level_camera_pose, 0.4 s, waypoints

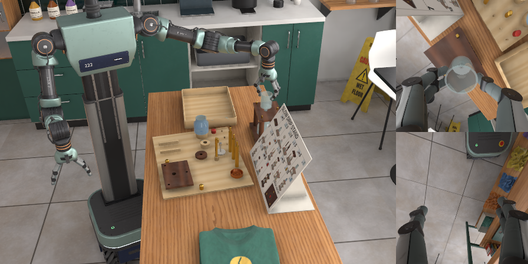R -574 1114 1381, 0 100 0, 91 0 41, 126, tips 0 -75 146, 12 74 147, -12 74 147. L 291 991 1807, 0 100 0, -85 0 52, 47, tips 0 32 145, 12 -32 146, -12 -32 146. Base. Camera 1230, -2 55 83, 100 4 0
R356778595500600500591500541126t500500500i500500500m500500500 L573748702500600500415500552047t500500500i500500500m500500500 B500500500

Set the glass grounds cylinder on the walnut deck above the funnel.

L573749702500600500415500552032t500479494i500516496m500518496
